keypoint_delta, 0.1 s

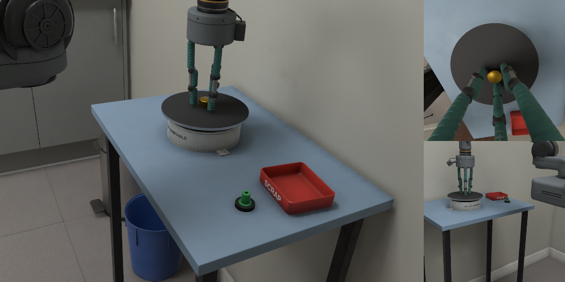R 14 387 893, 0 100 0, 54 0 84, 39. Camera 477, 4 48 87, 100 -7 0

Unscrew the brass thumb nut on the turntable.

R500500500480500522521500478
